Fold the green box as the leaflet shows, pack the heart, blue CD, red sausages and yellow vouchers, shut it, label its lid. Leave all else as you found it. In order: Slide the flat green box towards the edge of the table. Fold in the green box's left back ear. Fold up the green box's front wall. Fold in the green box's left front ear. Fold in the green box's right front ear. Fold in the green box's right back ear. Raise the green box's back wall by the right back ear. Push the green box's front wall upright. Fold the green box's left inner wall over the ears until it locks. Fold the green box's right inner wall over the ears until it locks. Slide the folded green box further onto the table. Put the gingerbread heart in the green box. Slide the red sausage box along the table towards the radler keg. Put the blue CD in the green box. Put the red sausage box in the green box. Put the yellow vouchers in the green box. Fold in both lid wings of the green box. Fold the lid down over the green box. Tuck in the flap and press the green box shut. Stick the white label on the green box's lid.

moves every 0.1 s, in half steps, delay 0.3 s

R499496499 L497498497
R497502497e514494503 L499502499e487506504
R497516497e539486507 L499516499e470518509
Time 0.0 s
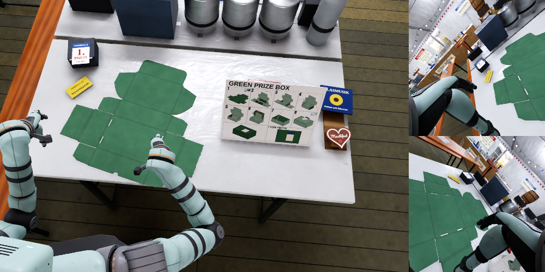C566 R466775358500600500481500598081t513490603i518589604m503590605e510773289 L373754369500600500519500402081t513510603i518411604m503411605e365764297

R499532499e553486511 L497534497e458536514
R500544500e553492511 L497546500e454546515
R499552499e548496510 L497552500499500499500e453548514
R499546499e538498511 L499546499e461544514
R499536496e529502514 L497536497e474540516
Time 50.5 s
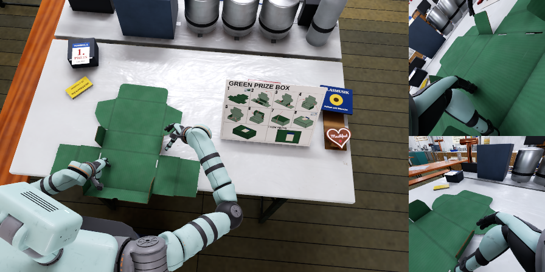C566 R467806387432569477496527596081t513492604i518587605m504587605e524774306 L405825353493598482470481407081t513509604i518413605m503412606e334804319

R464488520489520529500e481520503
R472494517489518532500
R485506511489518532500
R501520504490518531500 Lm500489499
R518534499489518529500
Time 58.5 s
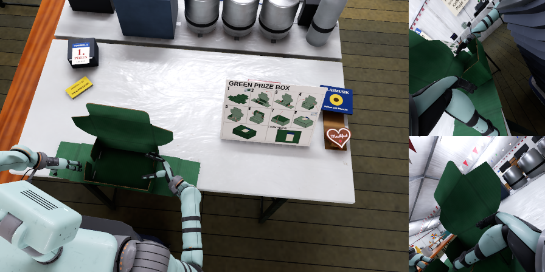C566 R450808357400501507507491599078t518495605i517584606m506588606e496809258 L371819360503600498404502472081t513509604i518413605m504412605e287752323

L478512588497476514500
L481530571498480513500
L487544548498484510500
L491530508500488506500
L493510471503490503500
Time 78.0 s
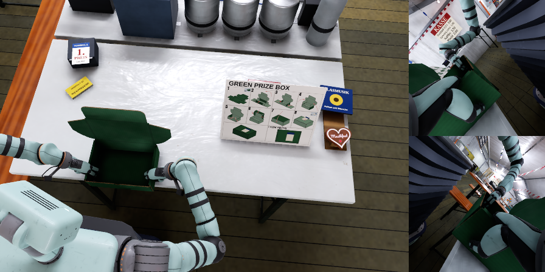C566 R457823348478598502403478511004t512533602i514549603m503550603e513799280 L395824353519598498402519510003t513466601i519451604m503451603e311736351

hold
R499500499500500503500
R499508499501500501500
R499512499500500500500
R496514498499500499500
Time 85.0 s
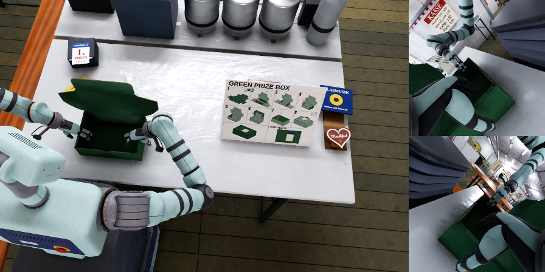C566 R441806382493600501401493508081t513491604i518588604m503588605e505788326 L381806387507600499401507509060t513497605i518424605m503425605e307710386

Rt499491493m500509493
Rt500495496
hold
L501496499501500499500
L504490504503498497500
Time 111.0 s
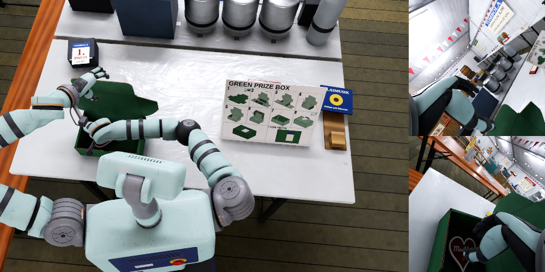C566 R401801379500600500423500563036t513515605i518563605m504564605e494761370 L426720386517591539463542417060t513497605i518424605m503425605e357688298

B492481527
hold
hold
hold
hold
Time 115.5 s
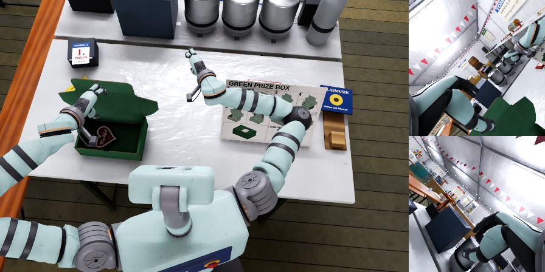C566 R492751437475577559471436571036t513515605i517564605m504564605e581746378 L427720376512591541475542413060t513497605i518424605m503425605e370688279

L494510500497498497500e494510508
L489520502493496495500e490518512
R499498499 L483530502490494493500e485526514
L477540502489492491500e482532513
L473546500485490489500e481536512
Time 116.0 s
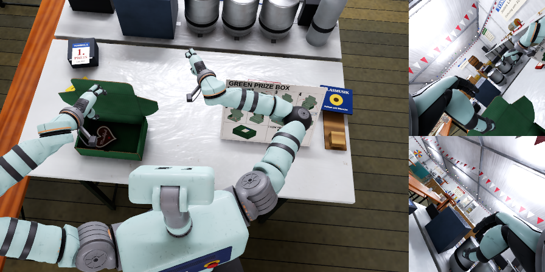C566 R492751437475577559471436571036t513515605i517564605m504564605e581746378 L425723376513591538477540411060t513497605i518424605m503425605e369690280

L466554499484488488500e480542510
L461560496484484488500e477548505
L455564492482482489500e479548501
L448568488479480489500e479552495
L444570481478478491500e479552486
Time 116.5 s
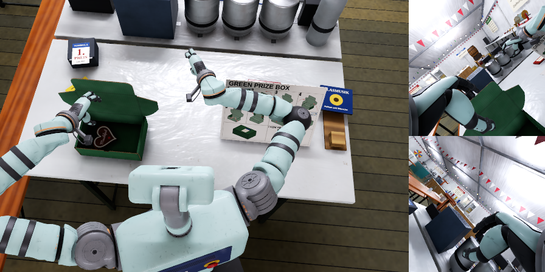C566 R491751437475577559471436571036t513515605i517564605m504564605e581746378 L417737376520594527491529405060t513497605i518424605m503425605e363701282

L442572475479478492500e482550481
L440572468478478493500e487542477
L441570462478476496500e488540473
L444566459479476498500e491532470
L447562457480478499500e496524472
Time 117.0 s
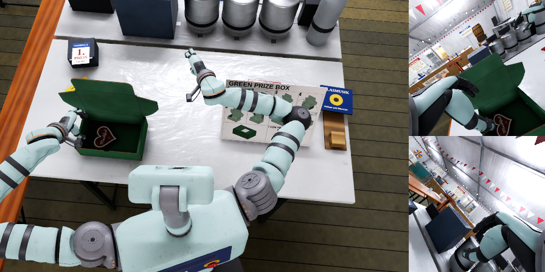C566 R491752437475577559471436571036t513515605i517564605m504564605e581746378 L402757371524596512512509401060t513497605i518424605m503425605e358714276

L452554457479480501500e497518476
L458546457480482502500e498516480
L465538459484486504500e499512479
L472530463487488504500e499512482
L479522471489490502500
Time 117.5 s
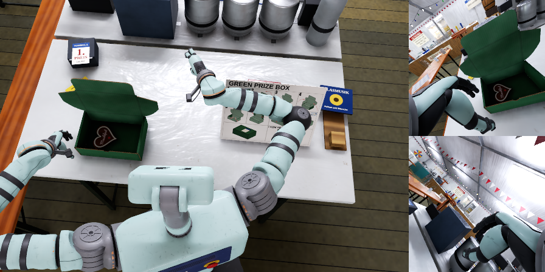C566 R491751437475577559471436571036t513515605i517564605m504564605e581746378 L388773360524597500530492405060t513497605i518424605m503425605e357719270

L484516480493494501500
L492508488496496501500
hold
hold
hold
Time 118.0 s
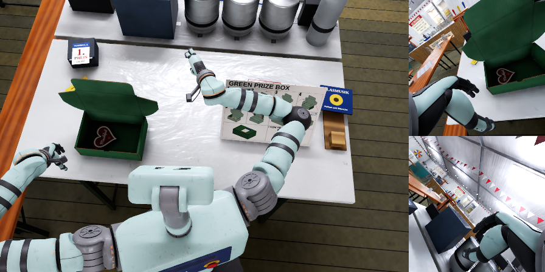C566 R491752437475577559471436571036t513515605i517564605m504564605e581746378 L382780352523597492539483410060t513497605i518424605m503425605e358720264

hold
L502496496
hold
L503496497
hold
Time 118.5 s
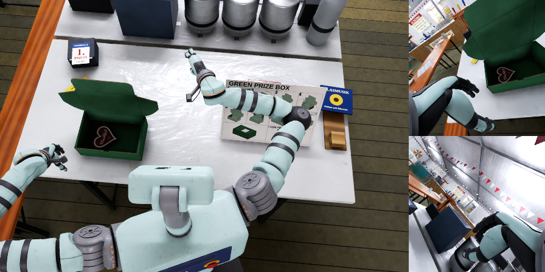C566 R491752437475577559471436571036t513515605i517564605m504564605e581746378 L382780352523597492540483410060t513497605i518424605m503425605e358720264

hold
hold
B498492492
B495479477
B491465461
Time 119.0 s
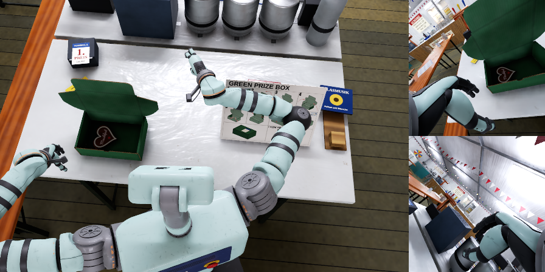C566 R491752437475577559471436571036t513515605i517564605m504564605e581746378 L382780352523597492539483410060t513497605i518424605m503425605e358720264

B488454449
B487448444
B487450445
B489457452
B492468464
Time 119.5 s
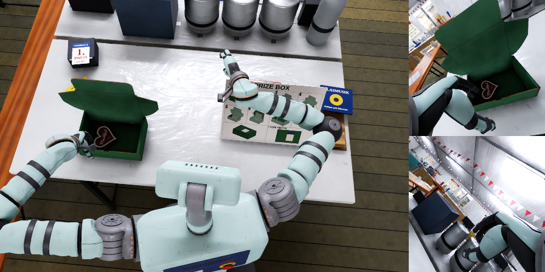C566 R537752437484577562482436575036t513515605i517564605m504564605e617746364 L415780369521597488525483405060t513497605i518424605m503425605e378720286

B496483481
B499491489
B501484482
B501469467
B501455454
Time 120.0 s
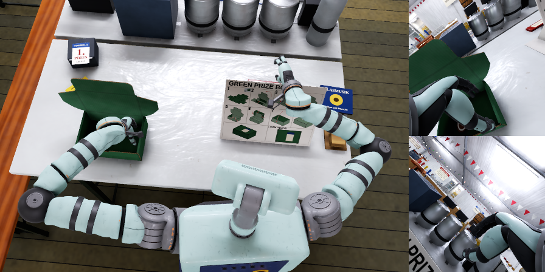C566 R570751431492576564491436576036t513515605i517564605m504564605e640747352 L442780378520597486514483402060t513497605i518424605m503425605e395720300

B501447446
B500446444
B500451448
B501462459
B501476475
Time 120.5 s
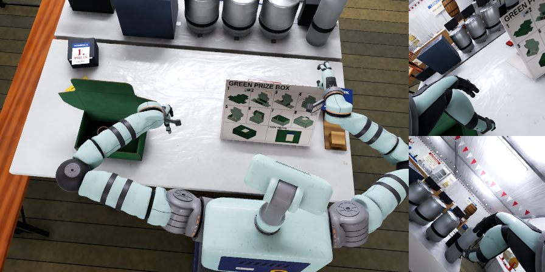C566 R622752423503577564505436577036t513515605i517564605m504564605e676746331 L486780393516597483497483402060t513497605i518424605m503425605e425720324

B500491491
hold
hold
hold
hold
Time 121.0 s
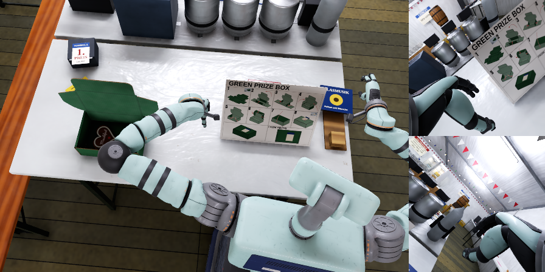C566 R642751416508577564510436576036t513515605i517564605m504564605e691747321 L505780397515597481489483402060t513497605i518424605m503425605e440720333

hold
hold
L499498499
hold
hold
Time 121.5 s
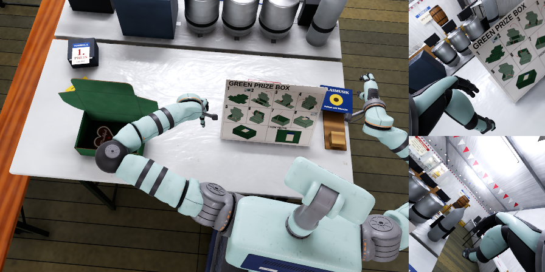C566 R643752416508577564510436576036t513515605i517564605m504564605e691746320 L505780397515597481489483402060t513497605i518424605m503425605e440720333

L500496497
R503496497
R502494496e501506504 Le501506501
Re502510509 L500494497e503508500
Re502514511 Le501510499
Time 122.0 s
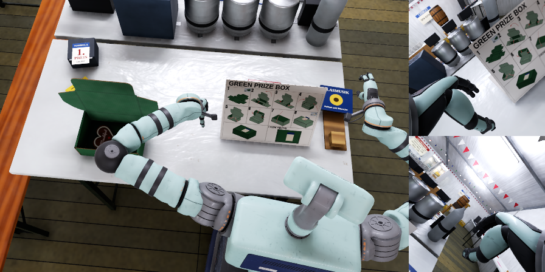C566 R642751416508577564510436576036t513515605i517564605m504564605e691746320 L505780397516597481489483402060t513497605i518424605m503425605e440720333

Re504514513 Le503510497
R500494497e505516514 Le504514496
Re504520516 Le506516495
R500492497e505520517 Le506516495
Re503522519 Le507518493
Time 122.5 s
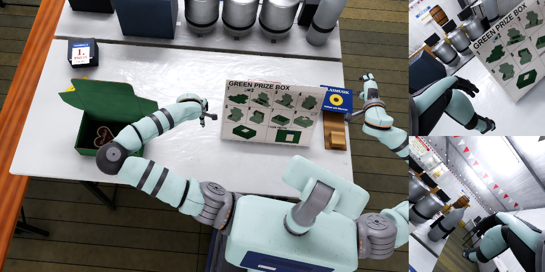C566 R642752416508577564510436576036t513515605i517564605m504564605e692750323 L505780397515597481489483402060t513497605i518424605m503425605e441722332

Re503524519 Le509520492
Re503524519 Le509520492
Re502524520 Le510522493
R502496496e502524520 Le510524493
Re502524520 L500496497e509524495
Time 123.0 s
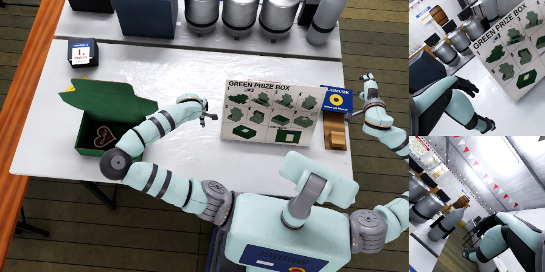C566 R642751416508577564510436576036t513515605i517564605m504564605e693756327 L505780397515597482489483402060t513497605i518424605m503425605e443726329

R500498497e501522518 L500498497e509524498
Re501518516 Le506520500
Re498516513 Le504518504
R499498499 L499498499
Re498508507 Le501510507
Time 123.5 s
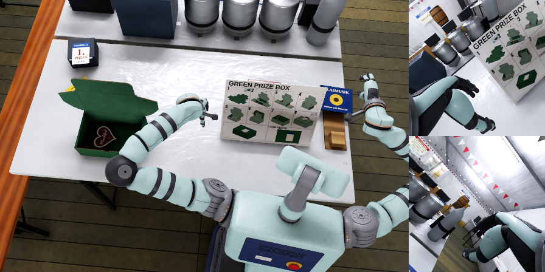C566 R642751416508577564510436576036t513515605i517564605m504564605e694762331 L505780397516597482489483402060t513497605i518424605m503425605e446732326

hold
R501500499
hold
hold
R500506497 L500502503
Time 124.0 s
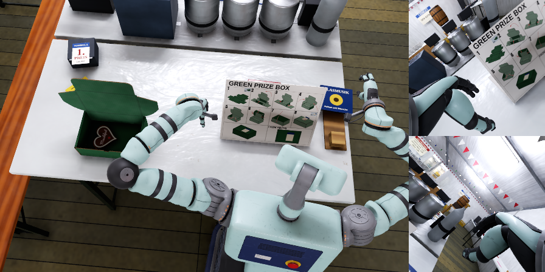C566 R642751416508577564510436576036t513515605i517564605m504564605e694763333 L505780397516597482489483402060t513497605i518424605m503425605e446733326

R501538499503500500500 L497518530506498497500t500506500i500494500m501494500
R504572499507502499500 L498536559512498495500t500510500i500492501m501490500
R506588500507502499500 L498544572513498493500i500492500
R503590500507502499500 L498546575513496493500i500496500m500495500
R503590497507502499500 L497544573513496493500
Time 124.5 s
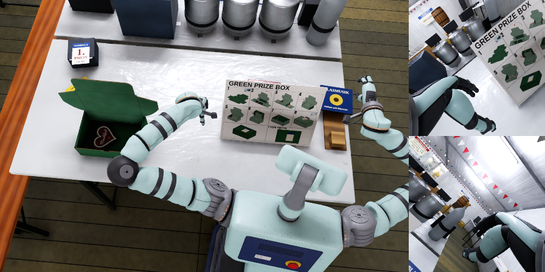C566 R643760416509575566510434574036t513515605i517564605m504564605e695767330 L505784404518597485489487401071t513502605i518419606m504420606e445736331

R503588497507500499500 L497542573513498493500
R503588497507500499500e499554482 L501542575512498492500
R504590499507502499500e498554483 L507542575507498490500
R504590499507502499500e494558484 L511542577505498490500
R504590499507502499500e491560484 L514540577502498490500
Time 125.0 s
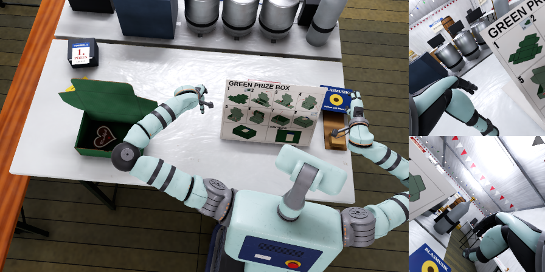C566 R644782416510571570510429570036t513515605i517564605m504564605e697780326 L504795423524597495491497400080t513507604i518414605m504415606e444747343

R504586499509502498500e488560484 L517538577500498489500
R504580499507502499500e488554484 L521538573501500486500
R503550497504500499500 L534536564501500477500
L547530552500498470500
R500498497 L552528542499498466500
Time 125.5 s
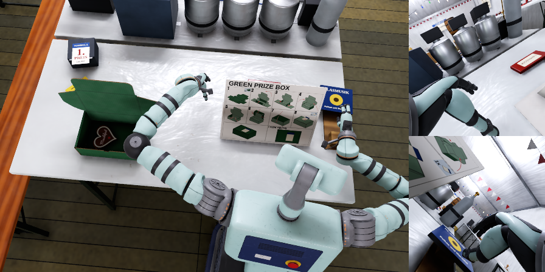C566 R645809417513565575511424564037t513515605i517564605m504564605e694798320 L509808447535593496491499400080t513507604i518415605m504415606e450770363

L554524535500500465500
L557522529500500465500
L560522524500502465500
L564520517503504465500
L568516508507506466500
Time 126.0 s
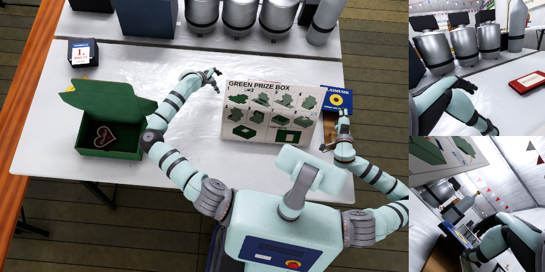C566 R645811417513564575510423564037t513515605i517564605m504564605e694799319 L524815459562578494491500400080t513507604i518415605m504415606e460785372

L569514501510508466500
L567512499510510469500
L541506497508506482500
hold
L500496497
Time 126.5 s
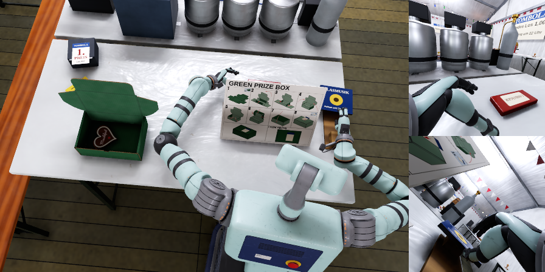C566 R645811417513564575510423564037t513515605i517564605m504564605e694799319 L543819462583555493485509402080t513507604i518415605m504415606e471801375

hold
hold
hold
R501498499
R503498500
